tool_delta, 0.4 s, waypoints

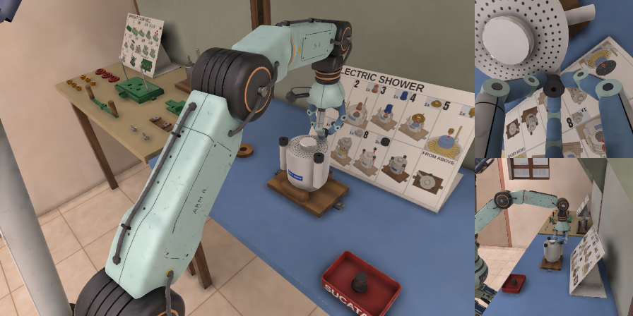R 184 489 738, 0 100 0, 45 0 89, 19, tips 0 -18 146, 16 8 145, -15 9 145. Camera 658, -6 60 80, 99 11 0

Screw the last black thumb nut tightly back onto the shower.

R500500499500500586485t500519490i475488484m522485485
